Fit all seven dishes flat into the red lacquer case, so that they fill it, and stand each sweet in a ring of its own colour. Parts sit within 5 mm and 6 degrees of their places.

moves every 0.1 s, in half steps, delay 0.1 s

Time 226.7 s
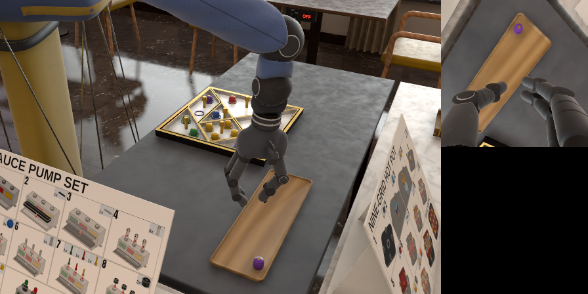C532 R522657452492600496402491480027t500474677i515524678m485524678e436517441

R508496421502434496500
R508496421501434498500
R508500421501438498500e500514500
R508514421501450498500e507522504
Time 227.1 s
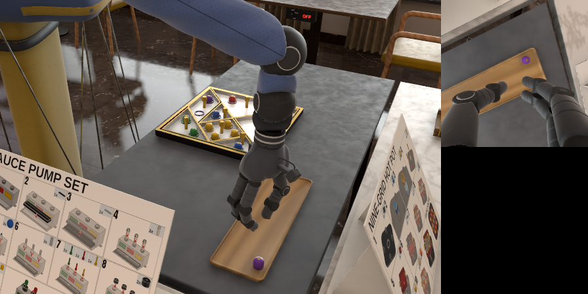C532 R524657435495600496423493437027t500474677i515524678m485524678e433518440

R504528428501464498500
R503534457501480498500
R500534487
R499522502
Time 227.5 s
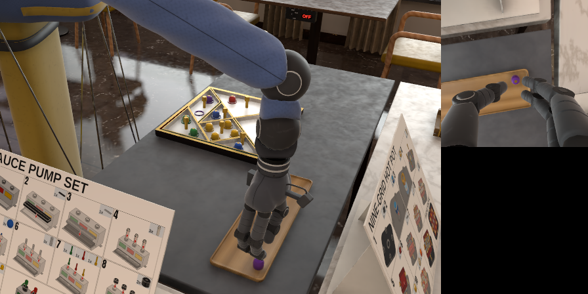C532 R525664423496600497439495421027t500474677i515524678m485524678e434521441

R498508504
R498500504
hold
R496498503
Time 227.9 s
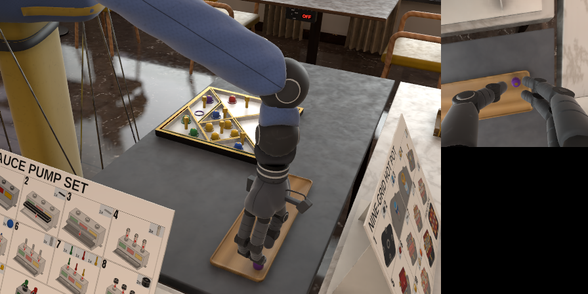C532 R525666423497600496439495421027t500474677i515524678m485524678e435523441

hold
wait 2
R497504501
R496512500
R496522500
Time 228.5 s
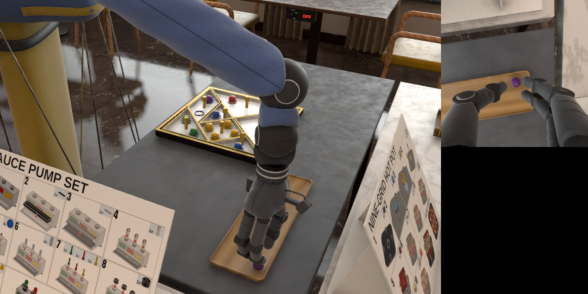C532 R525667423497600496438495421027t500474677i515524678m485524678e435523441

R497526501t500505500i500495500m500496500
R497522501t500506500m500495500
R496514503t500506500i500495500
R496506503t500506500i500494500m500495500
